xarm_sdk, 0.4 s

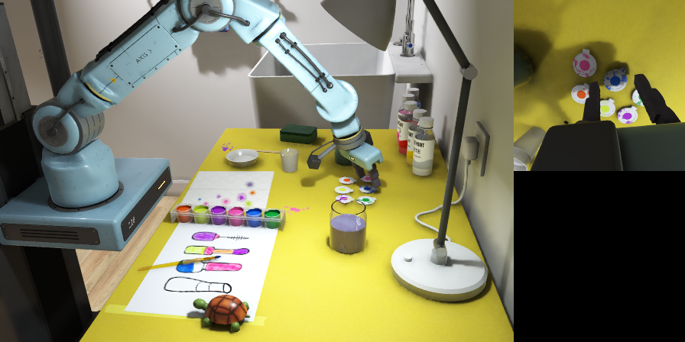R 674 128 34, 29 21 -94, 58 -82 0, 46. Camera 650 -877 510, -19 89 -42, 98 18 -6
arm.set_servo_cartesian([674.0, 128.2, 34.1, -179.9, -20.8, 35.2])
arm.set_gripper_position(543)

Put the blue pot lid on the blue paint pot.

arm.set_servo_cartesian([675.2, 127.4, 15.7, -179.9, -20.8, 35.2])
